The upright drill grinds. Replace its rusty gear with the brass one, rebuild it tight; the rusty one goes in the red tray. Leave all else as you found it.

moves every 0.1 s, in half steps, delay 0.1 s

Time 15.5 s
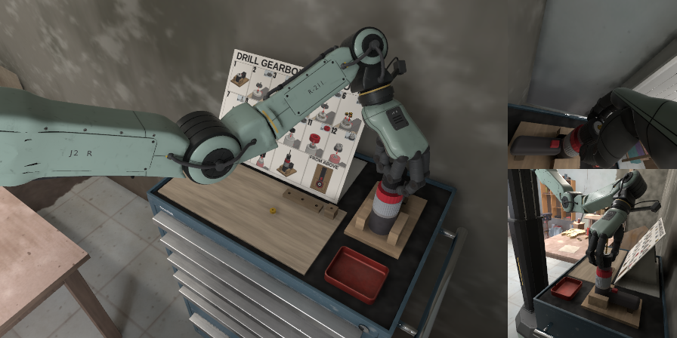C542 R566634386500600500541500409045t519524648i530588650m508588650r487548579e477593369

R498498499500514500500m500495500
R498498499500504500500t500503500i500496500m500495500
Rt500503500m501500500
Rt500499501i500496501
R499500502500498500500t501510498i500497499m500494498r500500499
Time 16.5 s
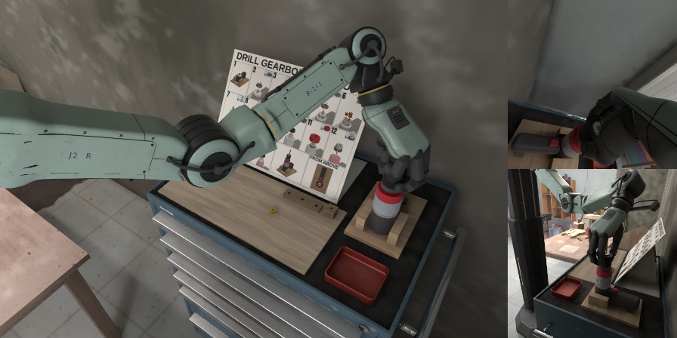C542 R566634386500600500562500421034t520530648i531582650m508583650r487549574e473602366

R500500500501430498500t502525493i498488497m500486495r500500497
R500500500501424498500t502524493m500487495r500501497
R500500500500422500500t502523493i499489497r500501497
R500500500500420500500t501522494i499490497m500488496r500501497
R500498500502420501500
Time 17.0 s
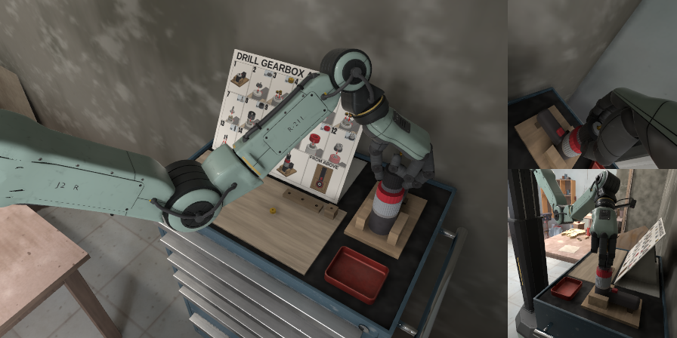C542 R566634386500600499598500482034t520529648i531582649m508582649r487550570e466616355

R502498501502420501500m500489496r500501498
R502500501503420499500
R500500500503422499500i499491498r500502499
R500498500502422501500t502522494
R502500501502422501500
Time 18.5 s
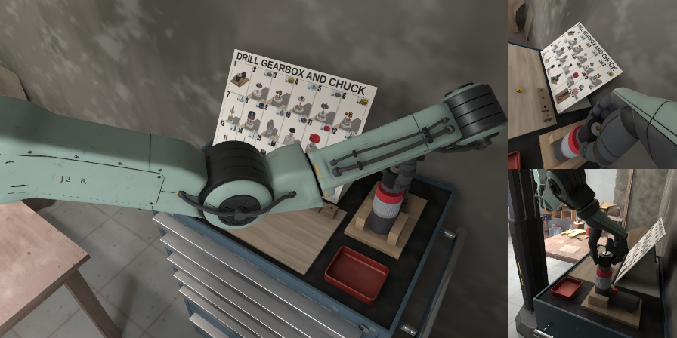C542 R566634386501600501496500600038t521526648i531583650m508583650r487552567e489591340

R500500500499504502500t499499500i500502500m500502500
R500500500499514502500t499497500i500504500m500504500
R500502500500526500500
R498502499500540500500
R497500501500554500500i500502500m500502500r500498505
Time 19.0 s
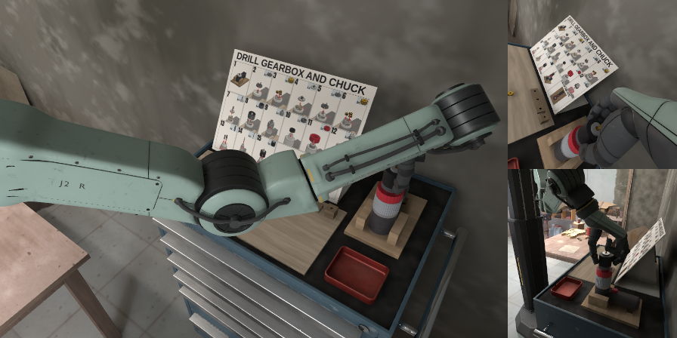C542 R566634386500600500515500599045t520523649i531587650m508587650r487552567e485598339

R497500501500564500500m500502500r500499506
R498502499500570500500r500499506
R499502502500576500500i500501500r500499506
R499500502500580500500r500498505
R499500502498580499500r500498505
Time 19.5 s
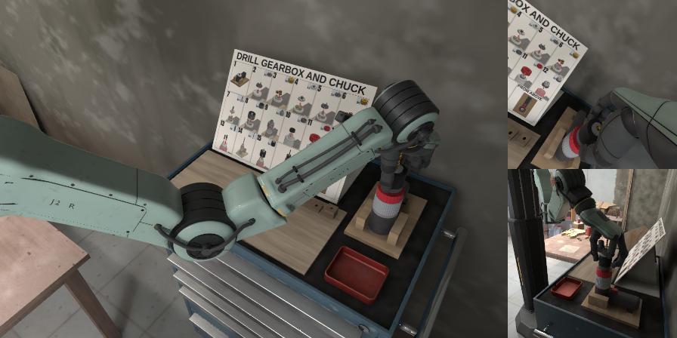C542 R566634386500600501575500566047t520523649i531589650m508589650r487549577e472614342

R499500502498578499500
R501500503497578501500
R502500501497580501500
R500502500497580501500
R499502502497578501500
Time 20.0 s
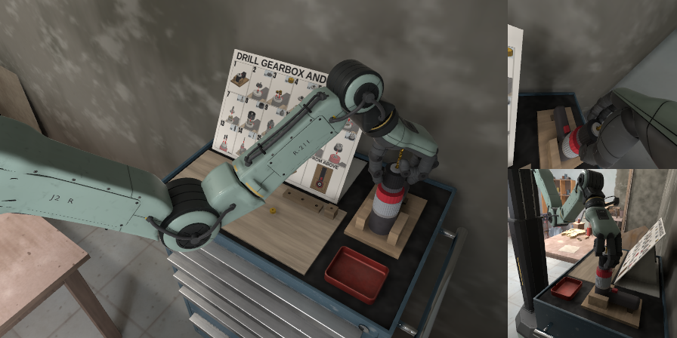C542 R566634386500600501600500495047t520523649i531589650m508589650r487548580e466617352

R501500503497578501500
R501500503497580501500
R499500502497580501500
R499500502497574501500
R500498500497566501500
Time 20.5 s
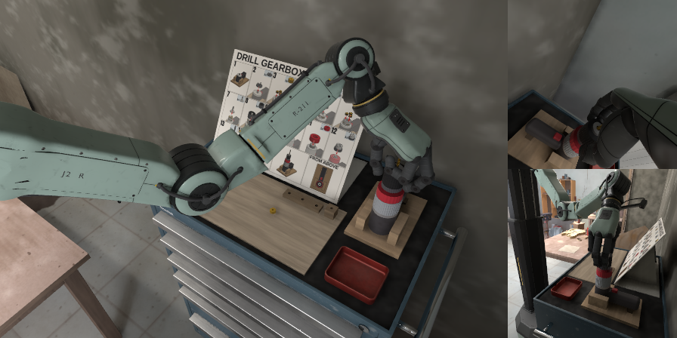C542 R566634386501600501570500429047t520523649i531589650m508589650r487548580e471606364

R500498500497560501500t500501500m500499500
R500498500499550502500t500505500i500496500m500495500
R498500499499538502500
R498500499499520502500t500504500i500496500m500495500
Rt500504500i500496500m500496500
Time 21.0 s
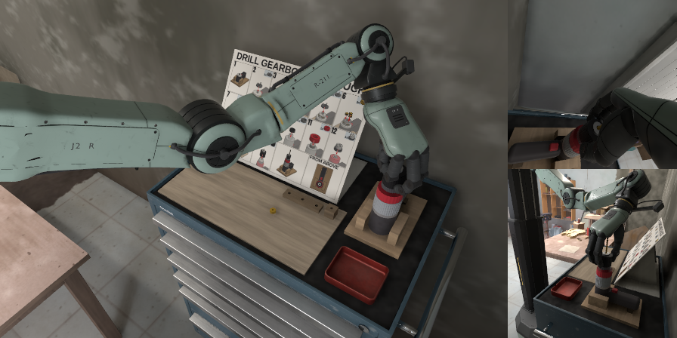C542 R566634386500600500535500406039t520527649i531585650m508584650r487548580e478591370

R500498500t500499500i500496500m500499500
R500498500500498500500t499500500i500501500
R499500502500496500500t501512498i499496499m500494498r500500499
R499500502500496500500t502525494i499490498m499488496r500500496
R500498500500486500500t503530491i498486496m499485494
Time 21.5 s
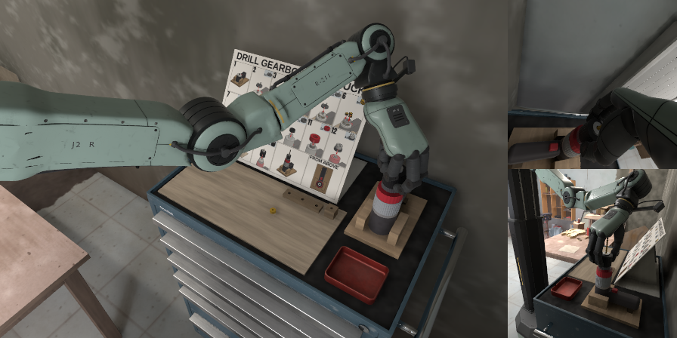C542 R566634386500600500537500407035t520529648i531584650m508583650r487548578e477591370

R500498500500472500500t502527492r500500496
R500498500500456500500t502527492i498486497m500485495r500500497
R500498500500442500500t501526492i499486497r500500497
R500498500501434498500t501527492r500500497
R500498500501428498500t501525493i499487497m500487496r500501497
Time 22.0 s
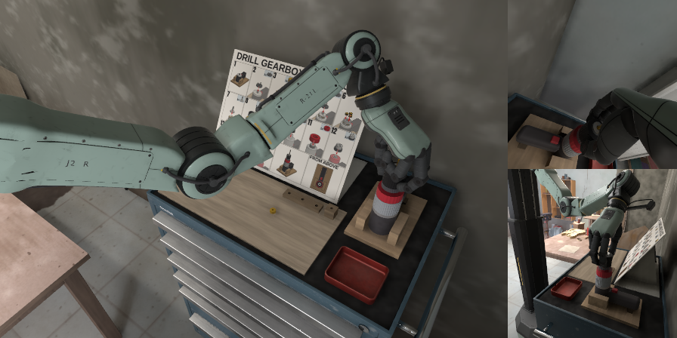C542 R566634386500600500574500433033t520530648i531582650m508582650r487548573e470606364

R500500500500424500500t501522494i499489497m500488496r500501497
R500500500500422500500t501520495i499490498m500489497r500501497
R500500500500420500500t500518496i499492498m500490497
R502500501502420501500t500516496m500491497r500501498
R502500501502422501500t500515496i499493498r500502499
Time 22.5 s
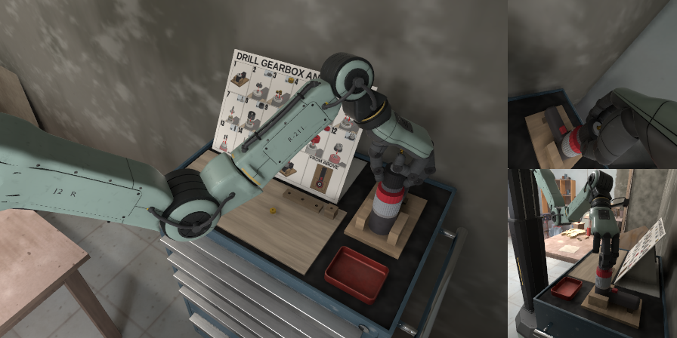C542 R566634386500600499600500502034t520529649i531582650m508582650r487550569e466617352

R500500500503422499500m500492497
R500500500502420501500t500515497i499494499r499501499
R500500500502420501500t501518496i499493499m500491497
R500500500502420501500t501520495i498492498
R502500501502420501500
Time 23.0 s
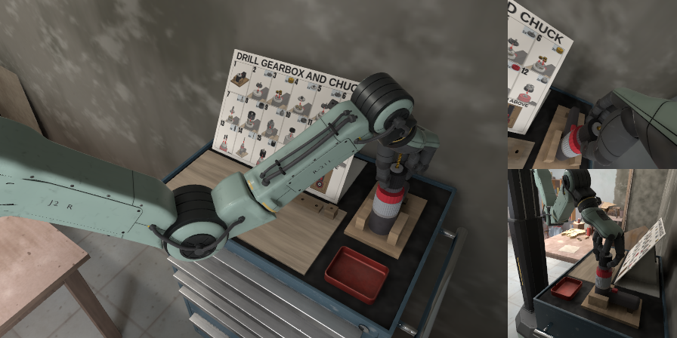C542 R566634386501600499571500570034t520529649i531582650m508582650r486551567e472614342

R502500501501422503500t501519496i499493498
R502500501501426503500
R500500500501432503500
R499500502501440503500t499513497i499495499m500495498
R499500502502452501500t499503500i500499500m500499500
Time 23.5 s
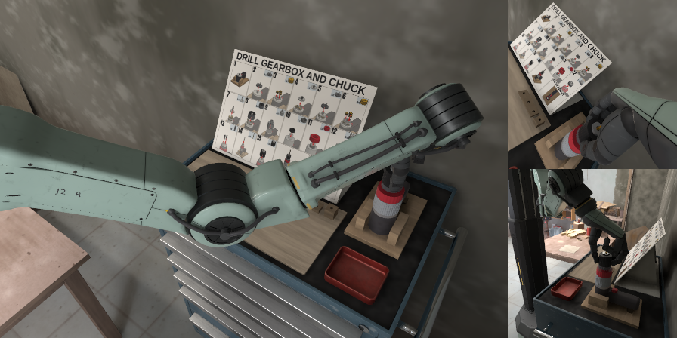C542 R566634386501600500511500599034t521528649i531582650m508581650r486551567e485597340

R499498502502466501500t499500500i500501500m500501500
R499498502501482503500t499499500
Ri500501500m500501500
Rt499500500i500501500m500501500
Rt500497499i500504500m500504500
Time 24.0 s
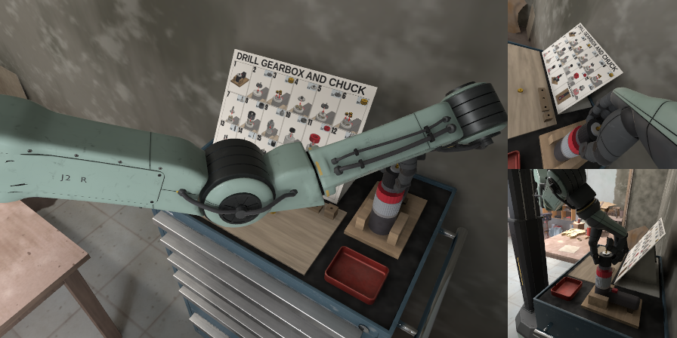C542 R566633386500600501495499600039t520526649i531583650m508583650r486551567e489590340

Rt499496499i500505500m500506500r500498505
Rr500499506
Rt499499500m500503500r500500508
R500500500500504500500r501499507
R500500500500518500500i499501500
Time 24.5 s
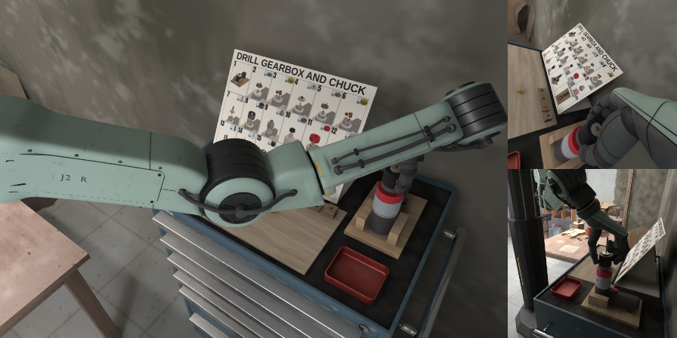C542 R566633386500600501497499600047t519522648i531588650m508589650r486550576e489591340

R498502499500534500500r501498504
R498502499500548500500
R500500500500556500500
R500500500498564499500
R499502502498572499500
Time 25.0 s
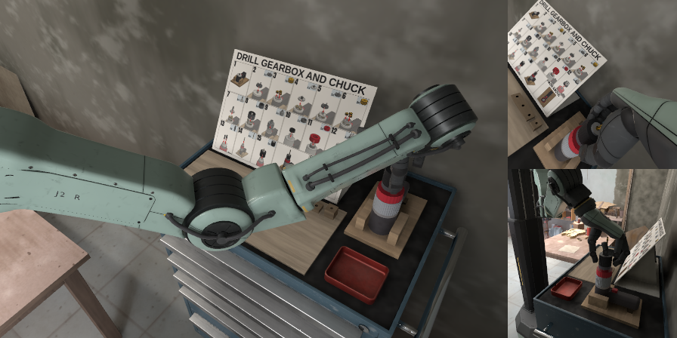C542 R566633386500600500543500591048t519522648i530589650m508589650r487548579e479606340

R498502503500576500500
R499500502500578500500
R499500502498578499500
R500500500498578499500
R500500500498580499500
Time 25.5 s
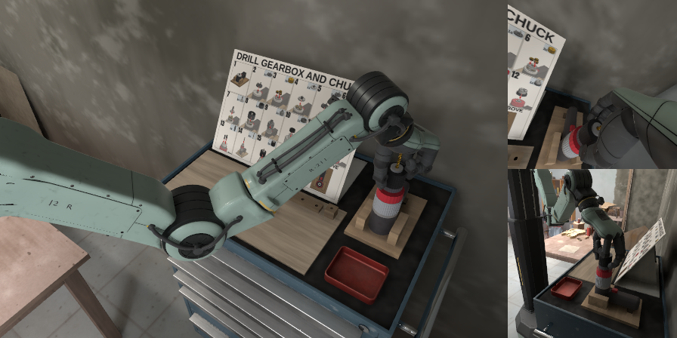C542 R566634386500600501593500537048t519522648i530589650m508589650r487548580e468617346

R499500502497580501500
R499502502497580501500
R501500503497580501500
R501500503497580501500
R501500503497580501500
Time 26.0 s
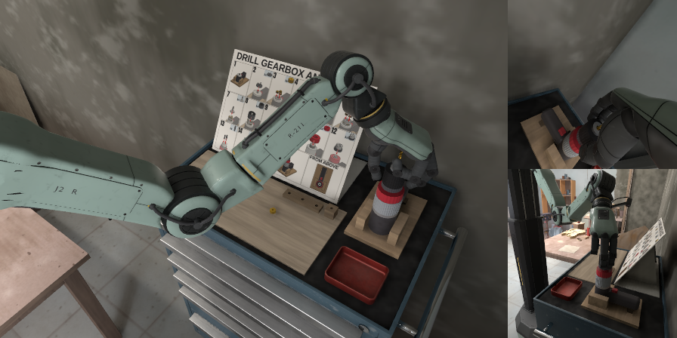C542 R566634386500600501592500462048t519522648i530589650m508589650r487548580e467613358

R499500502497578501500
R499498502497572501500
R500498500497566501500
R500500500499560502500t500502500i500498500m500497500
R500500500499546502500t500505500i500496500m500495500
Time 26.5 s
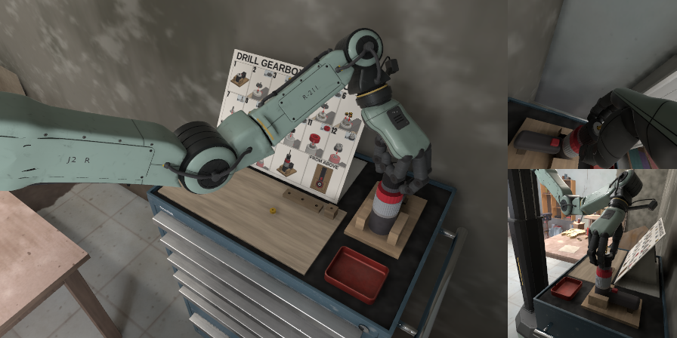C542 R566634386501600501548500413047t519523648i530589650m508589650r487548580e475597368

R500498500499532502500m500495500
R498498499499516502500t500504500i500496500m500495500
Rt500503500i500496500m500499500
R500498500500498500500t500499500i500496500
R500498500500496500500t500508498m500495498r500500499
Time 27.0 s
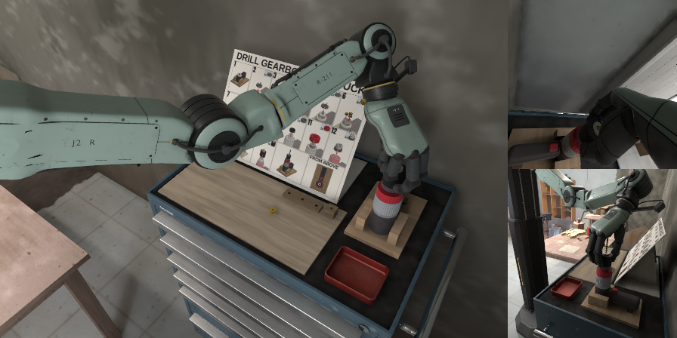C542 R566634386500600500535500406038t520527649i530584650m508584650r487548580e478590370

R500500500500496500500t502521495i499492498m500488496r500500497
R499500502500492500500t502525494i499490497m500487496r500500496
R499498502500482500500t502524494i499489497m500487496
R500498500500468500500r500500496
R500498500500452500500
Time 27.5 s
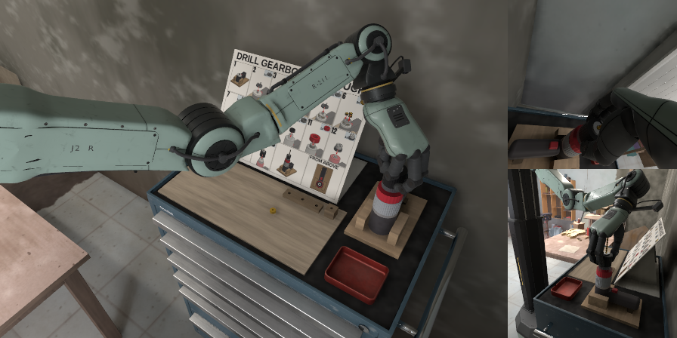C542 R566634386500600500549500413035t520529648i530583650m508583650r487548575e475596368

R500498500500440500500r500500497
R500500500501432498500t501525493i499488497m499486495r500501497
R500500500501426498500t502527492i499487497r500501497
R500498500500422500500t502526493i499488497r500501497
R500500500500420500500t502525493r499501497
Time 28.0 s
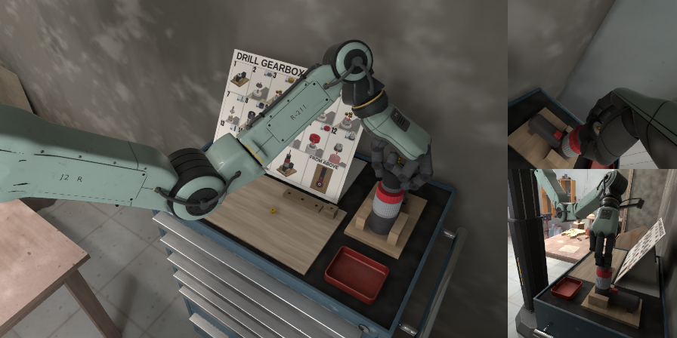C542 R566634386500600499592500462034t520529648i531583650m508582650r487549570e467613358

R500500500503422499500t501524493m500487495
R500500500503422499500t501524494i498489497m500488496r500502499
R502500501502420501500t501523494r500502499
R502500501502420501500t501522494i499490497
R500500500502422501500m499489496
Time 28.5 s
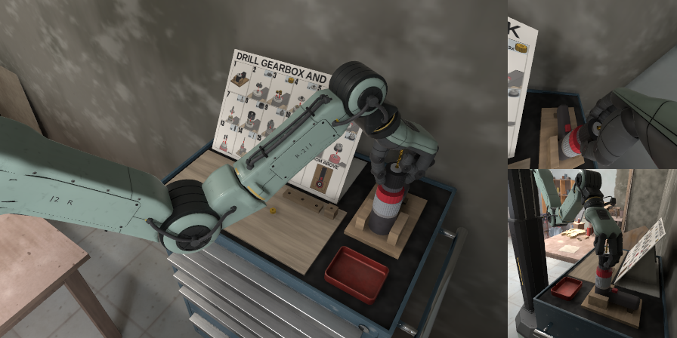C542 R566634386500600499593500536035t520529648i530582649m508582650r486552567e468617347

R500500500502422501500
R502500501502420501500
R502500501502420501500
R502500501502422501500t501524494
R502500501503428502500
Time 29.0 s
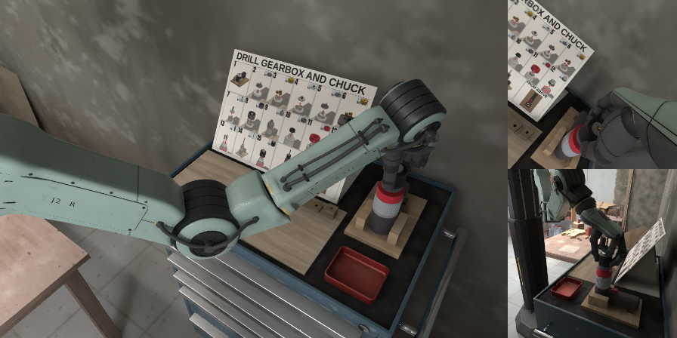C542 R566634386501600499543500590035t520528648i531582649m507582650r486552567e479607340

R502498501502434504500
R499498502501442503500t500512497i499495499m500494498
R499498502502456501500t499500500i500499500m500499500
R499498502502472501500t500499500i500501500m500501500
hold
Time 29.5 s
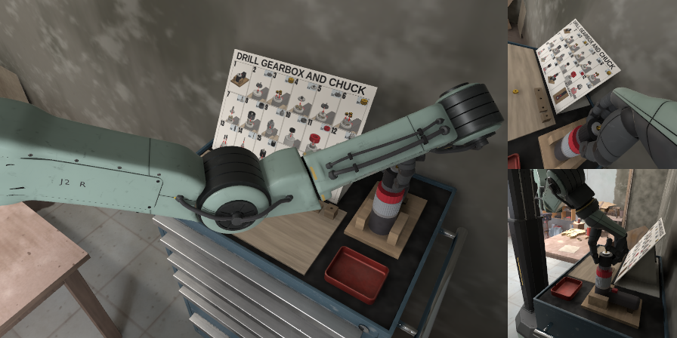C542 R566633386501600501497499600038t521526649i531583650m507582650r486552567e489592340

R499500502499500502500t499500500i500501500m500502500
Ri500501500m500502500
R498500499500510500500t499497500i500504500m500504500
R498500499500522500500t500497500i500503500
R498502499499538502500t500497499
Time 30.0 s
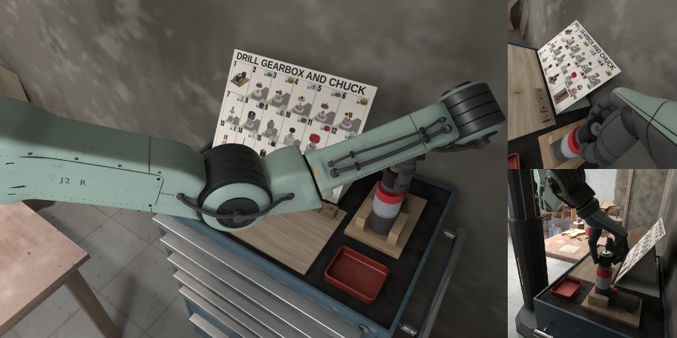C542 R566633386500600500505500600044t520524649i531587649m507586650r486552567e487595340

R499500502500554500500t500499500i500501500m500503500r500498505
R499500502500562500500i500502500r500497508
R499502502500568500500r500498509
R499502502500576500500m501501500r500499507
R499500502500578500500t499501500
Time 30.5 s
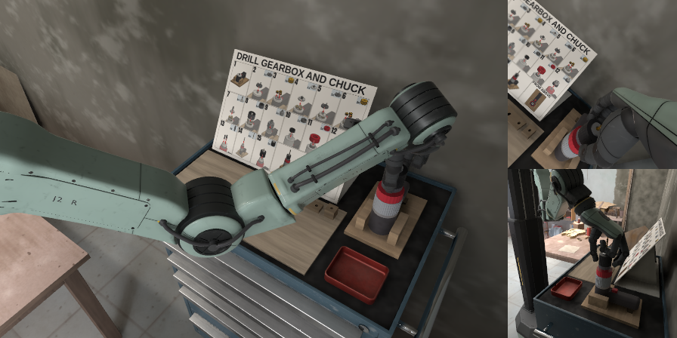C542 R566634386500600501562500579048t520522649i531589650m508589650r486549577e475611341

R500500500498578499500r500500503
R500502500498580499500
R499500502498580499500r500500501
R499500502497580501500
R499502502497580501500
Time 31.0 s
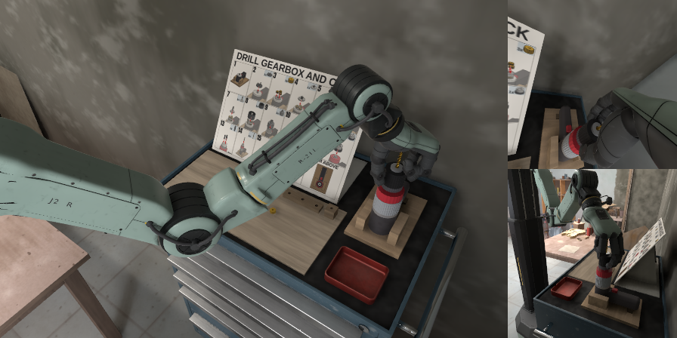C542 R566633386500600501599500514047t519523649i531589650m508589650r486549580e466617349

R499502502497578501500
R499500502497578501500
R501500503497580501500
R501500503497580501500
R500500500497576501500
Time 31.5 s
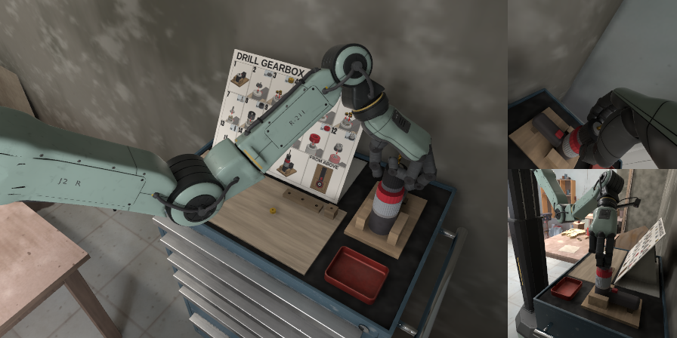C542 R566634386501600501581500441047t519523649i531589650m508589650r486549580e469609361

R500500500496568502500
R499498502496562502500t500501500m500499500
R499498502499552502500t500504500i500497500m500496500
R498498499500540500500t500505500i500496500m500495500
R498498499499524502500t500505500m500495500
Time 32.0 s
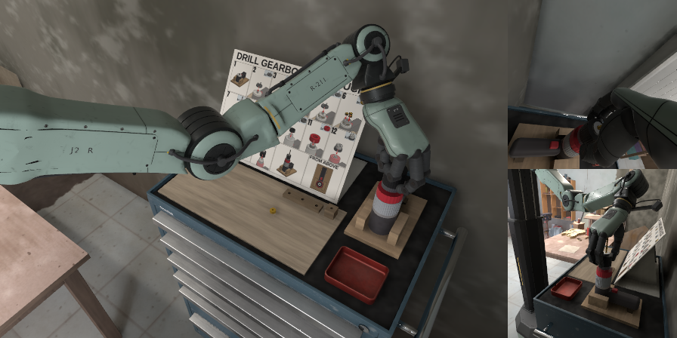C542 R566634386500600500539500408041t519526649i531587650m508586650r486549580e477592369

R500498500499510502500t500504500i500496500m500495500
R500500500500502500500t500499500i500496501m499500500
hold
Rt501509498i499498499m500495498r500500499
R500500500500488500500t502522495i499492498m500489497r500500496
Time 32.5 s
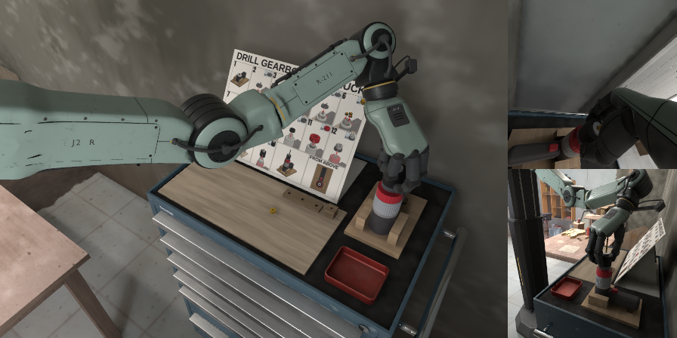C542 R566633386500600500534500406038t519527649i531583650m508585650r486549580e478590370

R500500500500474500500t502524494i499491497m500488496
R500498500500460500500i499490498r500500496
R500498500500448500500m500488496r500500497
R500498500500442500500t502524494i498489497m499487496r500500497
R500500500500432500500t502526493i498488497m499486496r500501497
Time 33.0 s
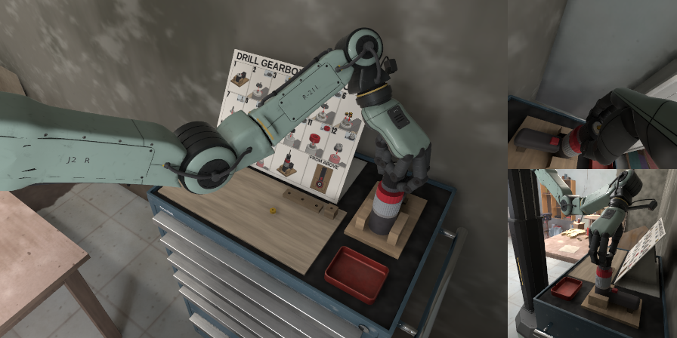C542 R566633386499600500569500427034t520530648i531583650m508583650r486549574e471604365

R500500500501424498500r500501497
R500500500501420498500t501524493i499489497m500488496r500501497
R501500498500420500500t501523494i499490498r500501497
R501500498502420501500t501521494i499491497m500489496r500501497
R500500500502420501500t501521495i499492498
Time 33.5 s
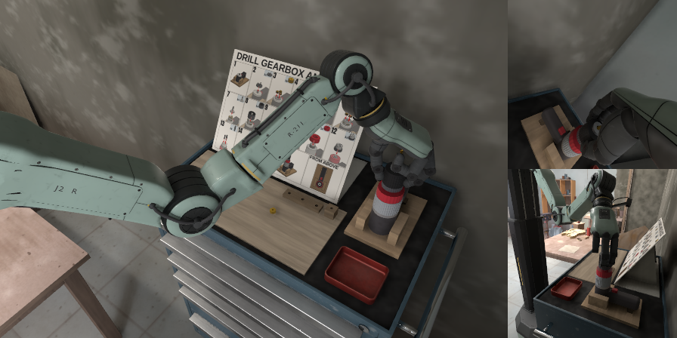C542 R566633386500600499600500494034t520529649i530582650m507583650r486551569e466616353

R500500500502422501500t501520495m500490497r500501498
R502500501502420501500
R502500501502420501500
R502500501502420501500
R502500501503420502500
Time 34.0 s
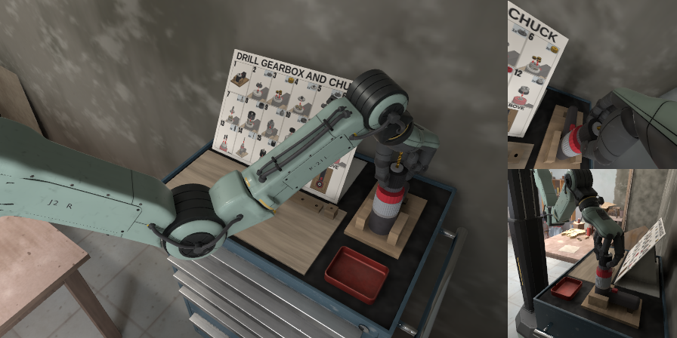C542 R566633386501600499576500565034t520529649i530582650m507583650r486552567e472614343

R502500501503422502500
R502500501502426501500
R502500501502432501500t499520495
R501500503501436503500t499519496i500493499m500491497
R501500503501446503500t499509498i500497499m500496498
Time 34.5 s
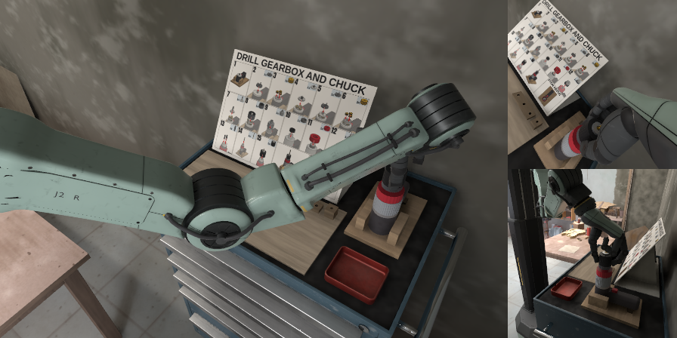C542 R566633386501600500517500598035t520529649i531582650m508583650r486552567e484599340

R501500503501458503500t501500500i499500500m500500501
R499500502501474503500i499501500m500501500
R499500502t499500500i500501500m500501500
Rt499500500i500501500m500501500
R499500502500502500500t499499500i500502500m500502500
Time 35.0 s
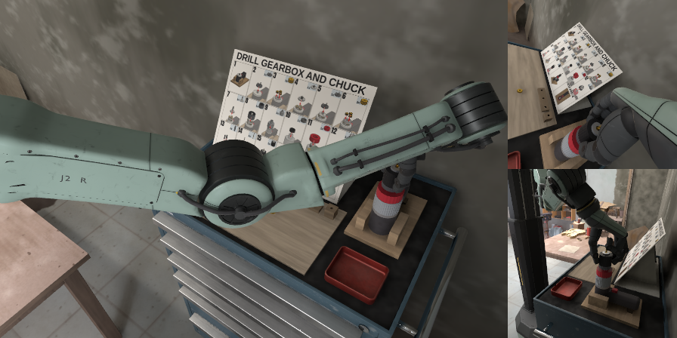C542 R566633386500600500496500600039t521526649i531584650m508584650r486552567e489591340

R500500500500512500500t499496499i500505500m500505500r500499501
R500502500500524500500t498496499r500498506
R500502500500538500500r500499507
R499500502500554500500t499499500r500500508
R497500501500564500500t500501500r500499506
